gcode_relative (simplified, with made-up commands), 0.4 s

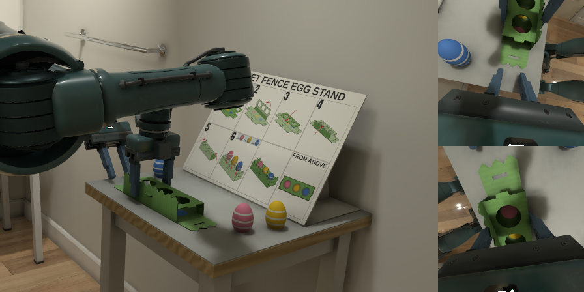R 418 37 24, -1 0 -100, 100 2 -1, 71. L 416 170 22, 1 -61 -79, -100 -2 1, 34. Base. Camera -198 -893 421, 63 73 -25, 77 -64 8

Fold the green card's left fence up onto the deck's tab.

T1 G91 G1 X0.1 Y-3.0 Z13.6 A5.3 B0.1 C0.0 S67.8
T2 G91 G1 X-0.2 Y-4.3 Z-1.5
